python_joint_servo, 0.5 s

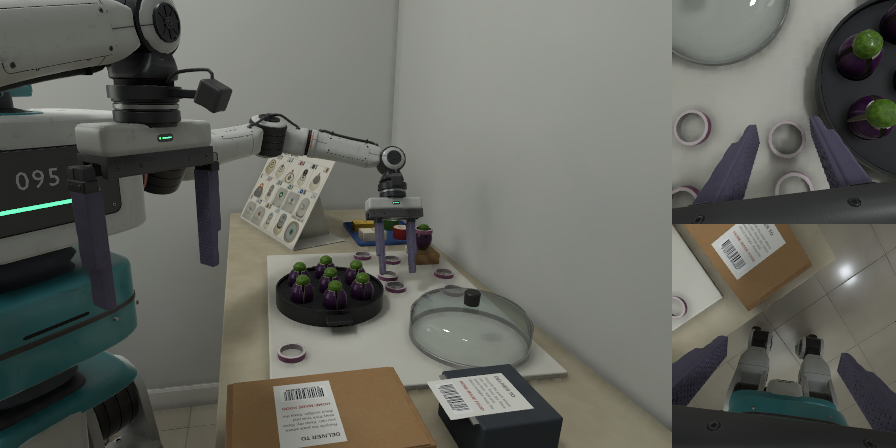R joints 109 5 -74 101 -67 102 -79, 302 41 257, 0 0 -100, 0 -100 0, 128. L joints 56 99 -72 65 126 -77 90, 332 650 66, 27 -32 -91, -77 -64 0, 59. Torso joints 373. Base. Camera 707 -259 455, -49 82 -28, 85 52 2
right.servo_j([1.907, 0.086, -1.299, 1.766, -1.175, 1.784, -1.372])
right.gripper.move(0.128)
left.servo_j([0.977, 1.721, -1.251, 1.127, 2.208, -1.343, 1.571])
left.gripper.move(0.059)
torso.move(0.373)
base.move(0.000, 0.000, 0.000)

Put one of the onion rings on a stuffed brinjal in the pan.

left.servo_j([0.939, 1.691, -1.328, 1.103, 2.272, -1.257, 1.510])
left.gripper.move(0.052)
